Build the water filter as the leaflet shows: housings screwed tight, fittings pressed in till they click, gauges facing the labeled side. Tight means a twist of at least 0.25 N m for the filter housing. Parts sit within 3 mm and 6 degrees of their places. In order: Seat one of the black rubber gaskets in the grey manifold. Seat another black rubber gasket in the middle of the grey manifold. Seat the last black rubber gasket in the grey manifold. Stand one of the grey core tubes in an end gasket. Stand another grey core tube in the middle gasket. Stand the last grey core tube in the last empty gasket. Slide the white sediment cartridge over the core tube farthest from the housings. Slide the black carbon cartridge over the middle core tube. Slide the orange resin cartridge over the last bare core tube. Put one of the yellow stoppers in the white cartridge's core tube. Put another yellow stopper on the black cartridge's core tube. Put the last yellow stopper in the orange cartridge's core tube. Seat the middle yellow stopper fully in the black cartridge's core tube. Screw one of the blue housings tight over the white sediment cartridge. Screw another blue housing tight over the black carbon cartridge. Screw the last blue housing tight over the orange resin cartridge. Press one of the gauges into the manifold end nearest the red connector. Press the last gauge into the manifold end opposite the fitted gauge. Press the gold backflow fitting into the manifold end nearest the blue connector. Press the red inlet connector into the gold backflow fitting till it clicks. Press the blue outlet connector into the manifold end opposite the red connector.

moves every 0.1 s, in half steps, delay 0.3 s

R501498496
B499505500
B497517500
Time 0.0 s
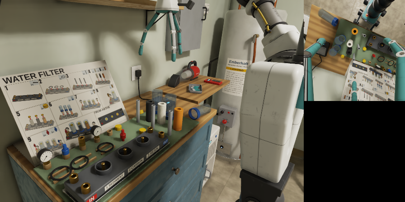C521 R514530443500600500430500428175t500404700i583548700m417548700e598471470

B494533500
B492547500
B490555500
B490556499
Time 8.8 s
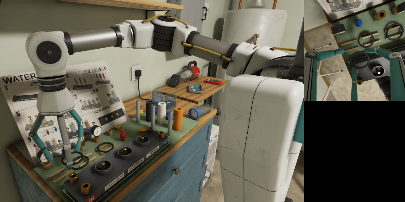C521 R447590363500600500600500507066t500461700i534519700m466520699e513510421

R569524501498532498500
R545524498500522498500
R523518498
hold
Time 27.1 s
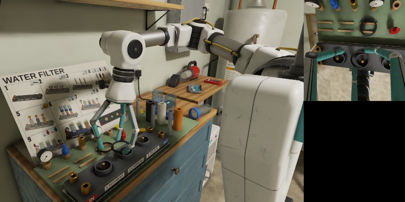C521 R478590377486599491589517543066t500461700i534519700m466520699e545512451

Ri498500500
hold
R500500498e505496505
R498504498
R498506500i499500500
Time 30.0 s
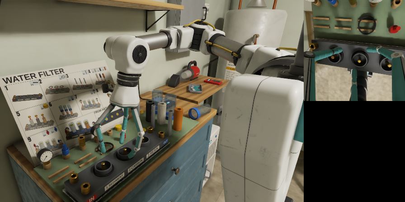C521 R479591379486599491586517548078t500455700i540523700m461523699e547513452

R442528548518386491500e457526480
R442546546516388491500e454532477
R452552540512406492500e461532480
R464548528509430494500e472530487
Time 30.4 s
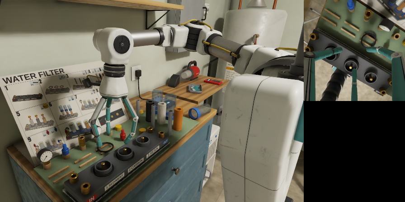C521 R472588385493600494552509585078t500455700i540523700m461523699e542513450

R479532516505458497500e485518493
Re493510497
R498504500502492500500
hold
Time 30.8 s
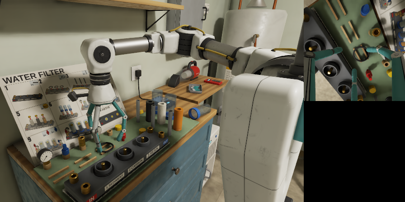C521 R464596392500600499505501600078t500455700i540523700m461523699e536518446

hold
hold
R499514496
R499528494
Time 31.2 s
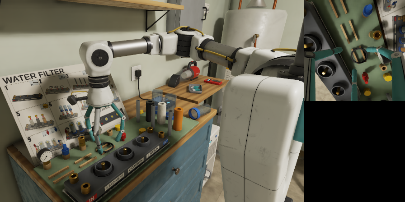C521 R464598393500600500499500600078t500455700i540523700m461523699e535519446

R499540494
R499538496
R501528496
hold
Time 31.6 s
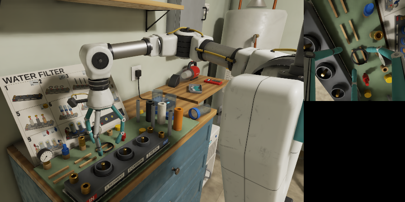C521 R464601393500600500499500600078t500455700i540523700m461523699e534520446

hold
hold
hold
Rt500505500i496498500m504497500
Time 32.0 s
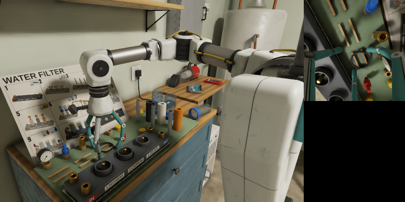C521 R464605392500600500499500600078t500455700i540523700m461523699e534523446

hold
Rt500505500i496497500m504498500
Rm502499500
Rt500502500i498499500m502499500
Ri498499500m502499500
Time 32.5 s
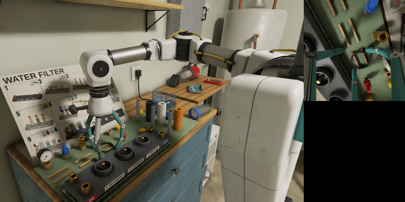C521 R464605392500600500499500600070t500459700i536521700m464520699e534523446

Ri499500500m501500500
hold
R501486496
R505464497500498500500
R515440497500494500500
R533424498500486500500
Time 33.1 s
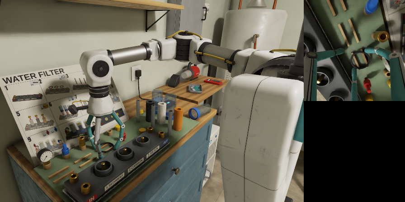C521 R464605392500600500499500600066t500461700i535520700m466520699e534523446

R558422497500476500500
R580428497502466500500
R598446496502458498500
R609464496502454498500
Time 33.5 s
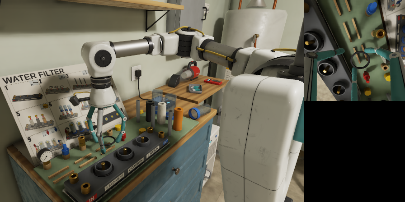C521 R466596392500600500495500600066t500461700i535520700m466520699e536519447

R615486497502452498500
R615502497500452498500e574506537
R600518497500458498500e569510534
R576530496500468498500
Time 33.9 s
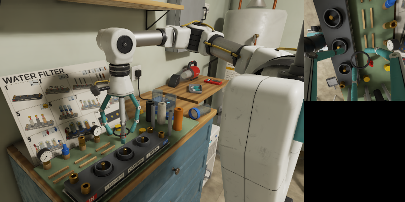C521 R482588392499600501472499596066t500461700i535520700m466520699e545515452

R550532495500480498500
hold
hold
hold
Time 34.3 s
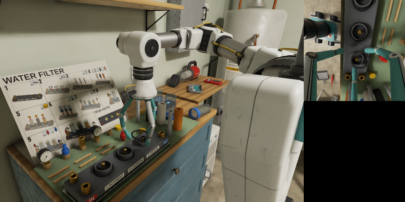C521 R497591392499600501452498588066t500461700i535520700m466520699e556515457

hold
hold
R498504498
R498508500
R498510500
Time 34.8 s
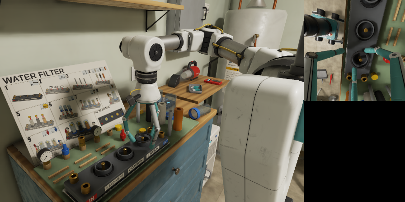C521 R499593392500600501449499586066t500461700i535520700m466520699e557517458

hold
R500506498
R500506498
R500506498
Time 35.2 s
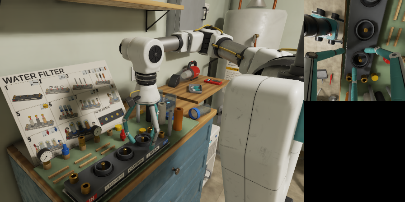C521 R499594392500600501450499586066t500461700i535520700m466520699e557518458

R500506498
R501506496
R501506496i499500500
hold
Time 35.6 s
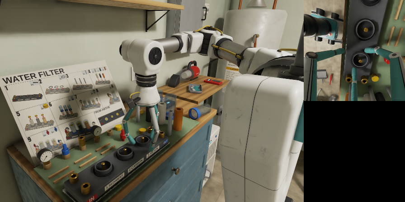C521 R499596392500600501450499586066t500461700i535520700m466520699e557518458

hold
hold
hold
hold
